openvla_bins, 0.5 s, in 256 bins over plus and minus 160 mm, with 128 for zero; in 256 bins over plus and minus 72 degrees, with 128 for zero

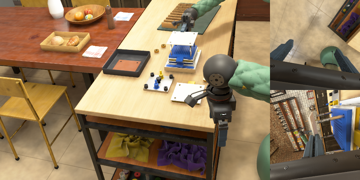R 264 -323 1650, -34 61 -72, 13 78 61, 3. L 249 115 904, 13 79 60, 0 -61 80, 110. Base. Camera 927, -13 -79 -60

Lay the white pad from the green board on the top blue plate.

128 131 131 127 128 128 0 128 128 128 128 128 128 255 128 128 128
